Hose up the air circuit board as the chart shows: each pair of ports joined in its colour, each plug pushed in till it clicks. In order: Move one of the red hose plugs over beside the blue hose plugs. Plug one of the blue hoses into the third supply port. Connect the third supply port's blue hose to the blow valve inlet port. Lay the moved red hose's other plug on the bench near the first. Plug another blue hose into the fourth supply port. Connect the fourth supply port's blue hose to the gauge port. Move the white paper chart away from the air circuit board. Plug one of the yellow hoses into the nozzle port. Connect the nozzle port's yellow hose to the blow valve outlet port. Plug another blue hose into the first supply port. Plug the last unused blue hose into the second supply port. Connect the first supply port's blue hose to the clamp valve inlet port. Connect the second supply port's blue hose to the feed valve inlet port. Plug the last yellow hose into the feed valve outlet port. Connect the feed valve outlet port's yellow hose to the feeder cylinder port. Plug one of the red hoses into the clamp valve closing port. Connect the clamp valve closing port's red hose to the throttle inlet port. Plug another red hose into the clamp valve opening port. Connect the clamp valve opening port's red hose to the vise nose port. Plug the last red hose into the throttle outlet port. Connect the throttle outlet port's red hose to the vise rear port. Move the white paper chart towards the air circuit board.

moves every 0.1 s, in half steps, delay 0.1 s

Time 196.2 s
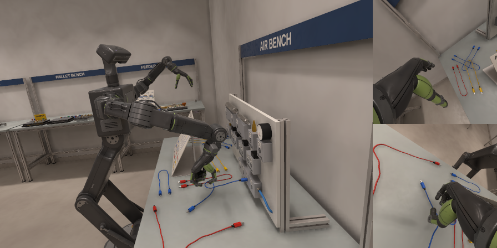C515 R506620450516598490404518522014t518527607i517568608m506544574r490540566l479539559e458538441 L491534669500600500400500498096t515512623i521394624m504394625r487393622l472396602e408530688

R470518478508548523500
R470524485508548523500
R471530491509544519500
R476534493508536515500
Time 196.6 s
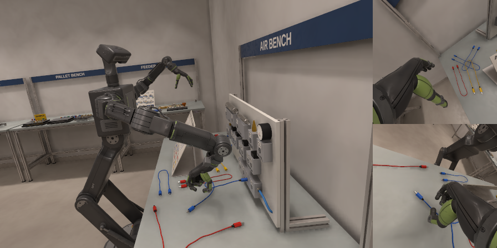C515 R499625447497600494416500555014t518527607i517568608m506544574r490540566l479539559e458545442 L491534669500600500400500498096t515512623i521394624m504394625r487393622l472396602e408530688

R483532496507528511500
R492528500505518505500
R496520501502510501500
R498510500
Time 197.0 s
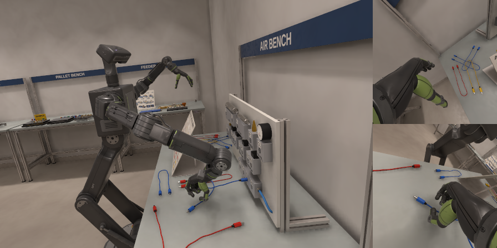C515 R497631447491600499426494567014t518527607i517568608m506544574r490540566l479539559e459550444 L491534669500600500400500498096t515512623i521394624m504394625r487393622l472396602e408530688

R498502499500502500500
hold
hold
R498498500
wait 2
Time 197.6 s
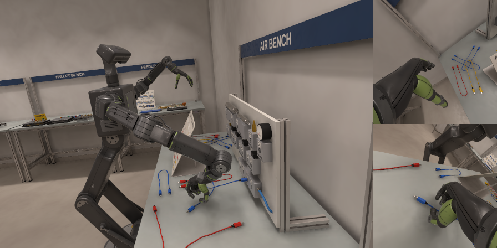C515 R497632447491600499427494568014t518527607i517568608m506544574r490540566l479539559e459551444 L491534669500600500400500498096t515512623i521394624m504394625r487393622l472396602e408530688

hold
R493514496
R486530491500500498500
R486530491
R487520491500502498500
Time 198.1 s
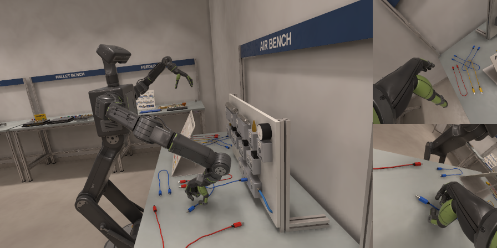C515 R495636446491600499427494568014t518527607i517568608m506544574r490540566l479539559e458553444 L491534669500600500400500498096t515512623i521394624m504394625r487393622l472396602e408530688

R484512485
R478506478
R481506482
R489508490
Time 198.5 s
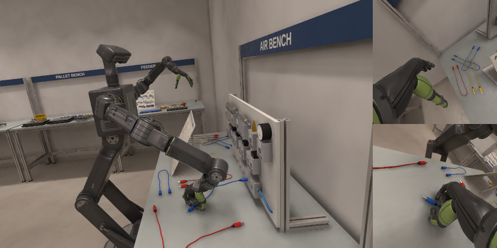C515 R492639442492600499427495568014t518527607i517568608m506543574r490540566l479539559e456554442 L491534669500600500400500498096t515512623i521394624m504394625r487393622l472396602e408530688

R495508495
Rt501499501
Rt501498501
Ri500500499
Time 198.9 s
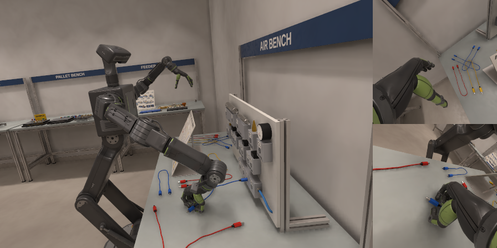C515 R492639442492600498427495568013t517527605i517568608m506543574r490540566l479539559e456554442 L491534670500600500400500498096t515512623i521394624m504394625r487393622l472396602e408530688

Rt501504502i500495500
Rt501504501
Ri500495500
Ri501495500
Ri501495500
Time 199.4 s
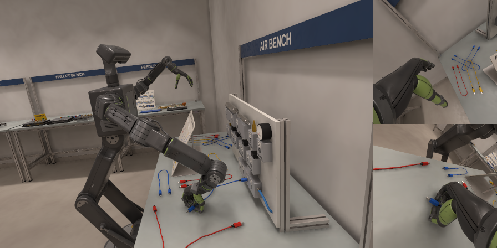C515 R492639441492600498427496568008t517531605i518563608m506543574r490540566l479539559e456554442 L491534669500600500400500498096t515512623i521394624m504394625r487393622l472396602e408530688

Rt501502501i501495500
Rt500503501i500495500
R496500501t501502500i500497499r500500499
R496492501t502510496i502490494m500500497r500500497l500500498e500488498
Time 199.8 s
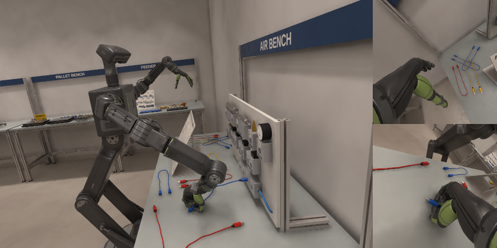C515 R491639441492600498427495568004t517532606i518558608m506543574r490540566l479539559e456554442 L491534669500600500400500498096t515512623i521394624m504394625r487393622l472396602e408530688

R496484499t503518490i504483488
R498474499t502520488i504481487m500500497r500500497l500500497
R498470500t503522487i504481488m500500497r500500497
R500470500i504481489m500500497l501501498
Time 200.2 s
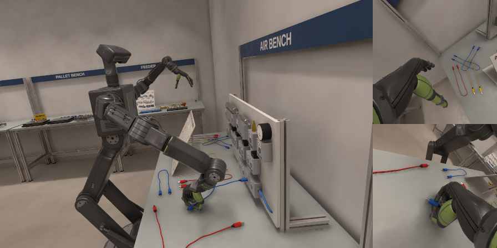C515 R491636441492600498427495568001t518534605i519556606m506543571r491540563l479540557e455550440 L491534669500600500400500498096t515512623i521394624m504394625r487393622l472396602e408530688

R498480499i504481488m500500497r500500497l501501498
R498492500m500500497r500500497l500501498
hold
Rm500500497r499501497l500500498
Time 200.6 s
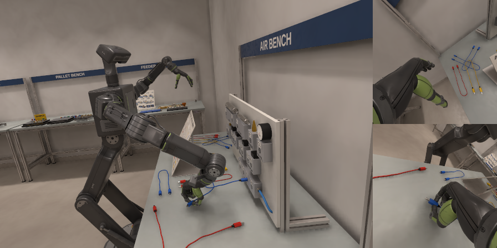C515 R491633441492600498427495568000t518535606i519557607m506544567r491540560l479541554e454549439 L491534669500600500400500498096t515512623i521394624m504394625r487393622l472396602e408530688

R498496500500498498500t502519488i504482488m500500497l500501498
R498482500497490497500t501515491i503485491
R500468502496480493500t501512493i502488493m500501498r500501498l500501498
R505464505496466484500t501510494i502489494r500501499
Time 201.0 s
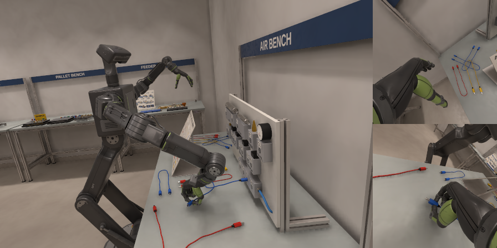C515 R491631441494600497424497565000t517535606i519557607m506544564r490541557l478542552e453546438 L491534669500600500400500498096t515512623i521394624m504394625r487393622l472396602e408530688

R512470505497456478500t501509495i500491495m500501499
R518476506496454476500t502508495i498492496r500502499
R522480505498452476500t502508496
R526482506500452475500t501507496i501492497
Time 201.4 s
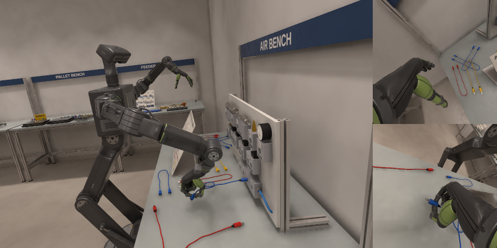C515 R495625443511599495408512538002t517534606i518557607m506545563r490543556l478542551e449540434 L491534669500600500400500498096t515512623i521394624m504394625r487393622l472396602e408530688

R530482505500452473500i501493497
R534482504500452473500
R538480503498452476500t501507496
R540478505498454476500e497480497
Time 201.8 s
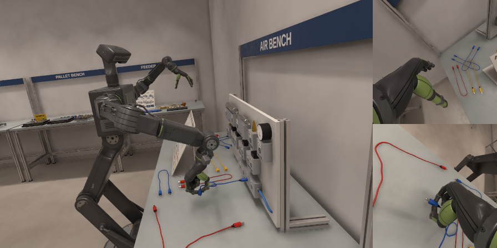C515 R503621444530595502405530503002t517534606i518557608m506545563r490543556l478542551e447537433 L491534669500600500400500498096t515512623i521394624m504394625r487393622l472396602e408530688

R543476506498454476500e496480499
R545472506498452474500i501494497e492488494
R545470506498452474500
R545470508498452474500
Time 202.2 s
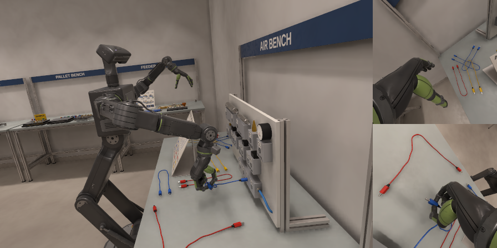C515 R513616446545588515417547470002t517534606i518557608m506545563r490543556l478542551e446534432 L491534669500600500400500498096t515512623i521394624m504394625r487393622l472396602e408530688

R546470510496454474500
R546468510495454472500
R544466512495454472500
R544466512495454472500
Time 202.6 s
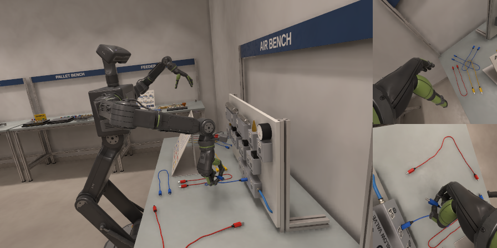C515 R524610448553579530443560444002t517534606i518557608m506545563r490543556l478542551e444533430 L491534669500600500400500498096t515512623i521394624m504394625r487393622l472396602e408530688

R543468514495454472500
R543472514497454472500
R543474516498454474500
R541480515499460478500
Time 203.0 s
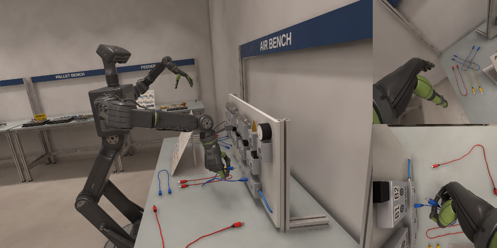C515 R534603452555569547478566428002t517534606i518557608m506545563r490543556l478542551e442534430 L491534669500600500400500498096t515512623i521394624m504394625r487393622l472396602e408530688

R536486512500468484500
R524492507502480489500
R515496503502488493500
R508498500501494498500
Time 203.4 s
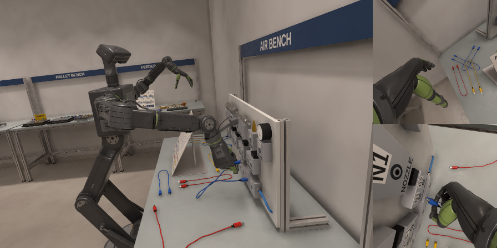C515 R541601455551563558501567426002t517534606i518557608m506545563r490543556l478542551e444535430 L491534669500600500400500498096t515512623i521394624m504394625r487393622l472396602e408530688

hold
hold
R498498500
hold
hold
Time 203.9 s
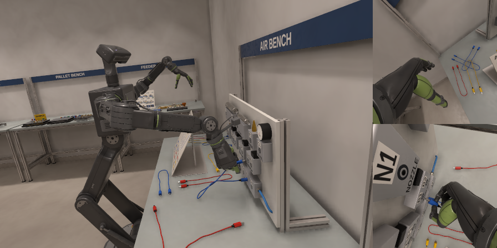C515 R542601455550563559502567426002t517534606i518557608m506545563r490543556l478542551e444535431 L491534669500600500400500498096t515512623i521394624m504394625r487393622l472396602e408530688

R501500498
R505500497
R506500499
R506498499
R506496499
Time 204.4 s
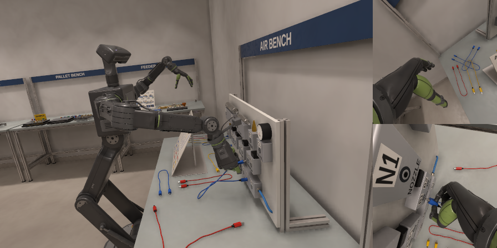C515 R543601455550563559502567426002t517534606i518557608m506545563r490543556l478542551e445535432 L491534669500600500400500498096t515512623i521394624m504394625r487393622l472396602e408530688

R504496499
R504498499e509494504
R506498499
R504494499
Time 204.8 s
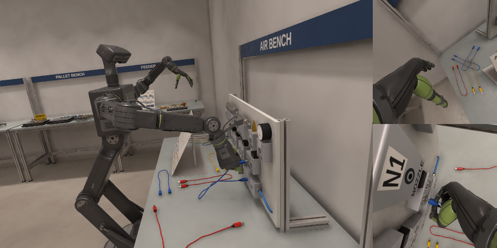C515 R544601454550563559502567426002t517534606i518557608m506545563r490543556l478542551e446535432 L491534669500600500400500498096t515512623i521394624m504394625r487393622l472396602e408530688

hold
R500492498
R499492496
R499490494
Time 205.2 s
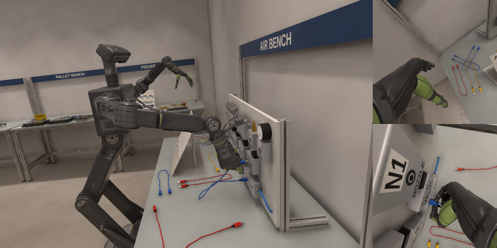C515 R544601454550563559502567426002t517534606i518558608m506545563r490543556l478542551e447534432 L491534669500600500400500498096t515512623i521394624m504394625r487393622l472396602e408530688

R499488494t501507495i501494498
R501486494
R501486494
R501486494
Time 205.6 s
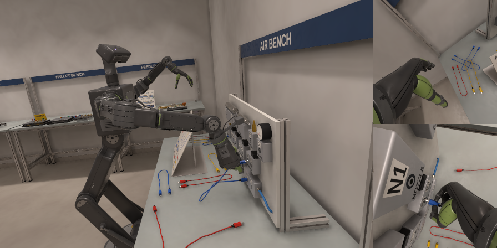C515 R544599453550563559502567426002t516535605i518558609m506545563r490543556l478542551e446534432 L491534669500600500400500498096t515512623i521394624m504394625r487393622l472396602e408530688

R502488493
R502490493
hold
R500492498t502505497
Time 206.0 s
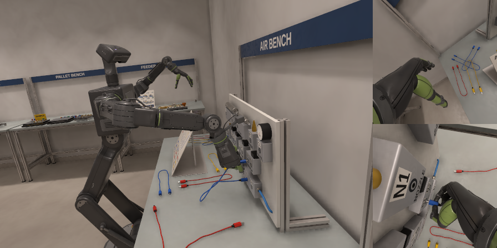C515 R544598452550563559502567426002t516535605i518558609m506545563r490543556l478542551e446534432 L491534669500600500400500498096t515512623i521394624m504394625r487393622l472396602e408530688

hold
hold
hold
hold
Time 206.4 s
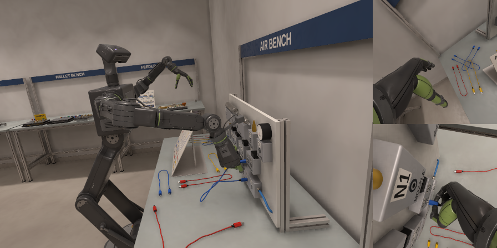C515 R544598452550563559502567426002t516535605i518558609m506545563r490543556l478542551e446534432 L491534669500600500400500498096t515512623i521394624m504394625r487393622l472396602e408530688

hold
hold
hold
hold
